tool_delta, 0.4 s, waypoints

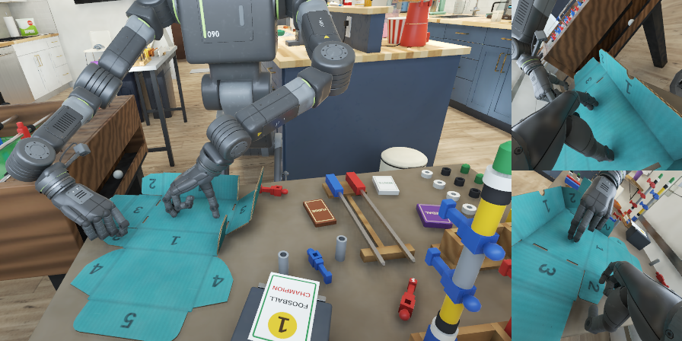R -353 444 532, 6 100 2, 94 -5 -34, 27, tips 16 17 106, 16 76 107, 6 43 74, -10 40 66, -21 39 59. L -170 434 595, -1 100 -6, 98 0 -17, 87, tips 15 5 125, 24 -98 125, 7 -97 125, -10 -40 66, -21 -39 60. Base. Camera 450, -3 48 87, 100 5 0

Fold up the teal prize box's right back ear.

R500504511500500500501t500500500i500500500m500500500r500500500l500500500 L502503509496501500502t500501500i500500500m499497501l500500500 B500500500
